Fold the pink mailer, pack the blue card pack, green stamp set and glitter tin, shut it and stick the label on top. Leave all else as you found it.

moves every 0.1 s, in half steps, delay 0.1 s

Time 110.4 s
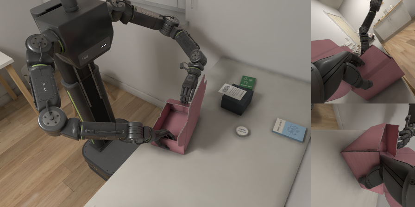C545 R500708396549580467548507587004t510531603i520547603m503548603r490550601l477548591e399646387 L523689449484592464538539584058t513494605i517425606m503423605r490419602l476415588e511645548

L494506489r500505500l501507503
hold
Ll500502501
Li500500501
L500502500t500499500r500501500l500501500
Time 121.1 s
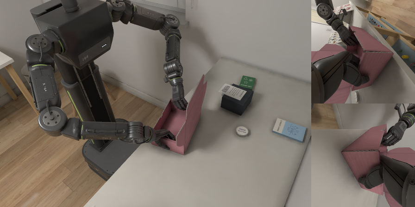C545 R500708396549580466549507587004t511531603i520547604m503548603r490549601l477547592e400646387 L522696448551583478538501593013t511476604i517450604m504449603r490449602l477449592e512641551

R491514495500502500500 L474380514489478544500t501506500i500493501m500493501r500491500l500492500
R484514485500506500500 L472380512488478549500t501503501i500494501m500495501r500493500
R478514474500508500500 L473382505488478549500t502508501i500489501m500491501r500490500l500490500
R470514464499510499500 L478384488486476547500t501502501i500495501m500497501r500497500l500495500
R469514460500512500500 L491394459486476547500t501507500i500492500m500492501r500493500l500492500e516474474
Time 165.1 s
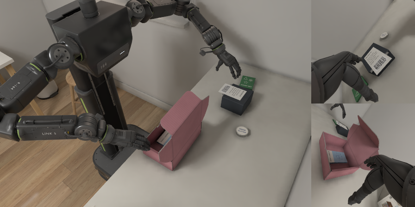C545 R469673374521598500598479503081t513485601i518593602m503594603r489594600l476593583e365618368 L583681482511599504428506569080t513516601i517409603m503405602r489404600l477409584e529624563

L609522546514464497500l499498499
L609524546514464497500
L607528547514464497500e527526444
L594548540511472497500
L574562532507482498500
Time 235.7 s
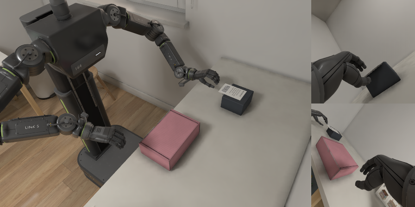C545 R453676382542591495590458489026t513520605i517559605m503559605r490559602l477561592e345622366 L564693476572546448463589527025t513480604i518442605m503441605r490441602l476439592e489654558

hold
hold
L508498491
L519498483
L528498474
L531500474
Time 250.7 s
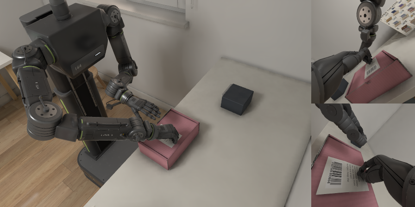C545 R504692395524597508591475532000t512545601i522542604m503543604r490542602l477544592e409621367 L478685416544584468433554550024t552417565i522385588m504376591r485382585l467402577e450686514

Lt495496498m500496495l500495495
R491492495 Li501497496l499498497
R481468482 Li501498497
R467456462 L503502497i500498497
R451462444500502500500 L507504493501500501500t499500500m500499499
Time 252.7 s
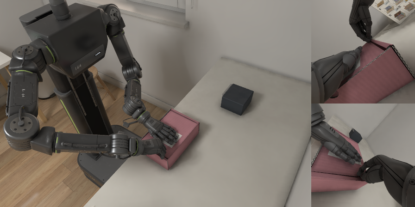C545 R490692379524597508592475531000t512545601i521542604m503543604r490542602l477544592e391626362 L492706401530591472429541557025t547413562i522380582m504370585r485378581l466397571e457683502

Lm500501501
Ri500501501 L501502501i501499498
Li501499498m500501502r500501501
R499506504
R499508504 Lm500502502r500501502
R499510504 Li501499498m500503503
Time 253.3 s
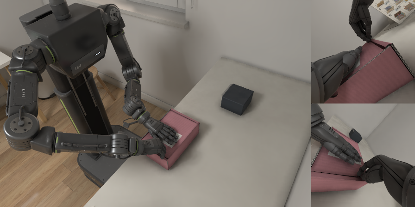C545 R490692379524597508592475531000t512545601i521542604m503543604r490542602l477544592e391626362 L492706401530591472429541557025t547413562i522380582m504370585r485378581l466397571e457683503

Li501499497
Li501499497m500502502r500501501
R499512501 Li500499497
Li500498496
Li500498495r500501501
Li501497494m500502502r499500500
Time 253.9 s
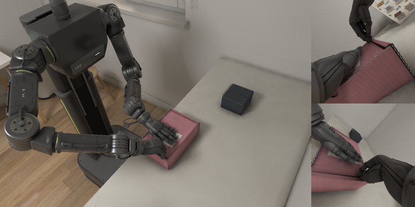C545 R490692379524597508591475531000t512545601i521542604m503543604r490542602l477544592e392627362 L492706401530591472429541557025t547413562i523379581m504371585r486378582l466397571e457683502

Li500497496r499501501
Li500498498r499500500
Lm500502503r499501499
L499504501
L499506501i500501501r499501499
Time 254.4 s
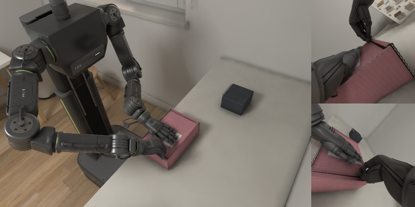C545 R490692379524597508591475531000t512545601i521542604m503543604r490542602l477544592e392627362 L492706401530591472429541557026t547413562i523377579m504371585r485378582l466397571e457683502

L500508500r499501499
L500510500i500502502m500502502r499501499
Lm500502502r500500498
Lr500500498
Ri501501501 L493508507i500501501m500504504r500499497l500501501
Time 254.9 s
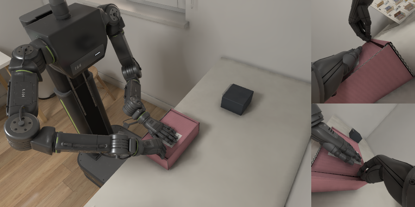C545 R490692379524597508591475531000t512545601i521542604m503543604r490542602l477544592e392627362 L492706401531591471429542556026t547413562i523379580m503370584r485377581l466397571e456683502

L482510516r499499497
L469510526i500501502m500505505r499498496l501501501
Ri500501500 L464510532m500505505r499499496l501500501
L462508533i500503503r500498495
L462508533m500506507r500499497l500501502
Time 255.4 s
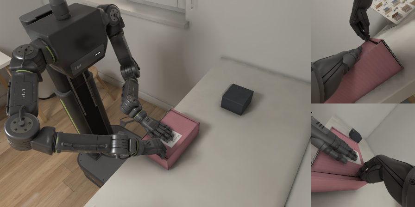C545 R491692379524597508591475531000t512545601i521542604m503543604r490542602l477544592e392627362 L486707406531591471429542557027t547413562i523378579m504369583r484375577l467395570e453685507

L461510532m500506508r501501502l500502502
Rm499502502 L461510532i499503504r501505507l500503503
L462510530i499503503r501504506
L461510532i499503504m500508509r500501501l499502502
L462512533i500504504r500500501l499502502
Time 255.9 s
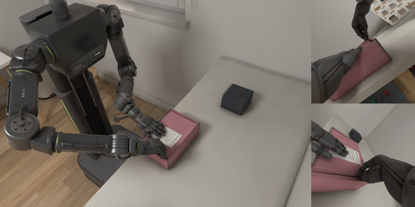C545 R490692379524597508591475531000t512545601i521542604m502542604r490542602l477544592e392627362 L478707412531591471429542556026t546413562i522378580m504369583r485376579l467396571e448686514

Rm500502502 L462510533m500508508r500501502
L468510527i500504505m500508508
Lt500500501r500503504
L489510509i500504505m500508509r500503504l500502503
Lm500509509
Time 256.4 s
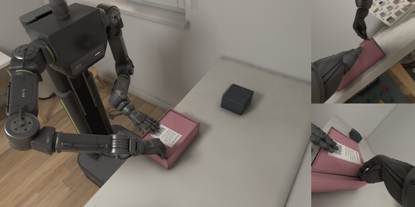C545 R490692379524597508592475531000t512545601i521542604m503542603r490542602l477544592e392627362 L473707416531591471429542557026t547413563i522378580m504369583r485376579l467396571e444687518

Li500505505
Lt501500500i500505506m500510510l499504504
R494488503t496492501i500502500m499503502 L500488506r500503504l499505505
R489448503t496488503i501505501m499505503r499504500l499503500 L504448510i500505506r500504504l499504504
R469420501t496483503i501507501m499507502r499507500l500506500 L520420522t499499500i501504504m500509509r500504504l498502501e520500502
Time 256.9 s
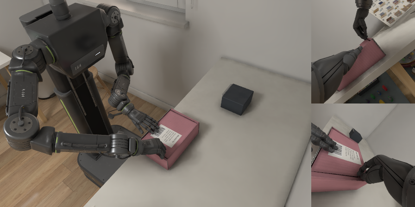C545 R490690378523597508592475531000t512543601i521543604m502544605r490543602l477545592e390625361 L473705417530591472429541557022t547413563i522382585m504375589r485379583l467400575e444687518

R436414503t496477503i502513501m500513502r500510500l500513500 L543410542i500500499m500504504r500500499l499498498e537496516
R407432505t499478501i499516500m500514500r500512500l500514500 L565424560i500497497m500495496r500498498l500497497e552492533
R390448505t501480500i498518500m501517499r501514500l500516500 L579438568t501500500i500496496m500493493l501498497e539492543
R383460504t502482500i498517500m501514499r500516500l500518500 L586448572t501500500m500494493r500499499e529492545
R381464502t502489500i498511500m501512500 L588452573i500499498l500499499
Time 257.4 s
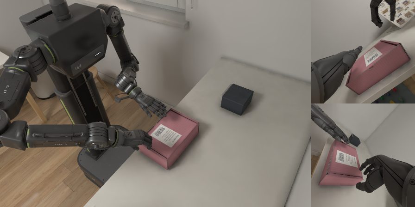C545 R471675378524597508592475531042t509511604i521566605m502565605r490562602l477566592e370615359 L487688429529591472428540557024t548413562i523379582m504373587r485379582l467398572e452686525

R400470503501500501500i498506500r500510500 L588452573t501500500i500499498m500498498
R432480504t501499500 L589452575t499500500
R468490505t501500500 L589452575i500499499
R489498503i499500500 L589454575t499500500i500498498
Rt501500500 L588454573i500499498e568456565
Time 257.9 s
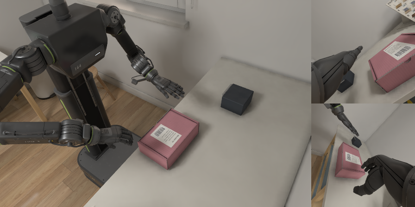C545 R457671378523597508592475531053t511506604i519572605m503572606r490572602l477574592e355614361 L509677446529591472428540557025t547413562i522379582m504371585r485378582l466397572e464680538

L588452573i500498498e572442572
Rt501501500m500500499 L572458561t499499500i500499499e559448560
L542474537t501500500i500501500
Li500501501
Lt501500500
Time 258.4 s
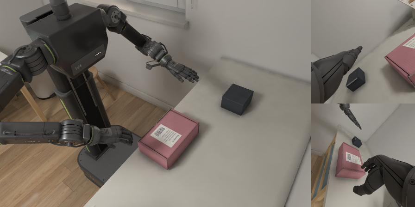C545 R457671378523597508592476531052t512507604i518572605m503572605r490572602l477574592e355614361 L520671456529591472428540557025t548413562i522380581m504371585r485378582l466397572e475672548

Lt499500500
hold
Lt498499500
hold
L497500503
hold
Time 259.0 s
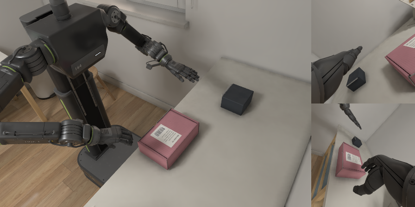C545 R457671378523597508592476531052t512507604i518572605m503572605r490572602l477574592e355614361 L520671456530591472428540557024t546412562i522379581m504371585r485378582l466397572e475672548

Lt501500500
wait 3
Lt499500500
hold
Lt500500501
Lt499499500
Lt499500500
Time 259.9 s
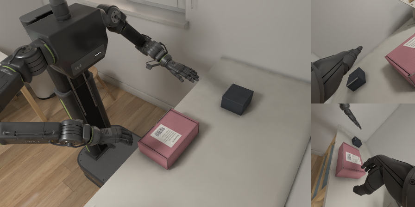C545 R457671378523597508592476531052t512507604i518572605m503572605r490572602l477574592e355614361 L520671456530591472428540557025t547413562i522379581m504371585r485378582l466397572e475672548

Lt501500500
Lt499500500
hold
Lt499500500
hold
Lt499499500
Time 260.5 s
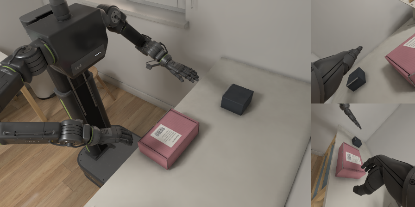C545 R457671378523597508592476531052t512507604i518572605m503572605r490572602l477574592e355614361 L520671456530591472428540557025t547413562i522379581m504371585r485378582l466397572e475672548

Lt498499500
hold
Lt501500500
done
